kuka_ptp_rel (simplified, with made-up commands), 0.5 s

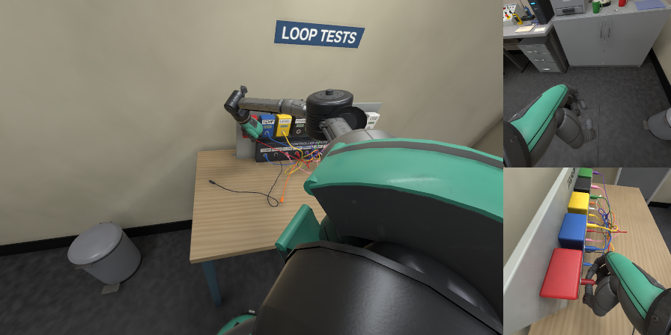R joints 99 66 -107 66 -115 87 -20, 509 -628 171, 44 -24 -86, -79 -56 -25, 0, tips 12 36 106, 18 56 109, 7 45 62, -10 43 55, -22 42 51. L joints 55 99 -64 129 51 -69 129, 422 416 176, 37 -26 -89, -25 -95 18, 10, tips 18 -29 106, 18 -65 108, 6 -44 74, -10 -41 66, -22 -39 60. Torso joints 294. Base. Head -52 37. Camera 86 -67 560, 45 -63 -64, -78 -62 6

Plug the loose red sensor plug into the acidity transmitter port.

R: PTP_REL {A1 -0.08, A2 -0.53, A3 0.08, A4 -0.94, A5 0.11, A6 -0.11, A7 -0.42}
R: GRIP(0.3)
R: SET_thumb({thumb_x -0.9, thumb_y 1.6, thumb_z -0.6})
R: SET_index({index_x -0.2, index_y -1.3, index_z -0.9})
L: PTP_REL {A1 -0.01, A2 -0.02, A3 -0.02, A4 -0.06, A5 0.00, A6 0.04, A7 -0.03}
L: GRIP(10.1)
